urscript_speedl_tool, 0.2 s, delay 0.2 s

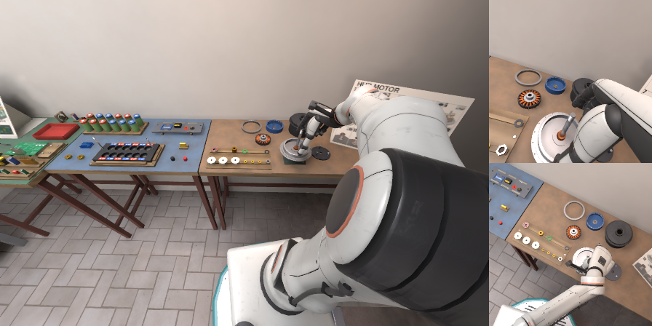R 242 463 543, -29 96 5, 18 0 98, 90, tips 22 -10 177, 22 141 178, 9 62 105, -14 57 94, -31 55 84. Base. Head -9 49. Camera 1415, 0 75 66, 100 0 0

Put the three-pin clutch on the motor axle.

speedl(in_tool([-0.195, 0.088, -0.018, -0.18, -0.02, 0.69]), a=5)
rq_move(138)
set_thumb([0.001, 0.035, -0.002])
set_index([0.000, -0.042, -0.002])
set_middle([0.000, 0.000, 0.000])
set_ring([0.000, 0.000, 0.000])
set_little([0.000, 0.000, 0.000])
set_base([0.000, 0.000, 0.00])
set_head([0.00, 0.00])
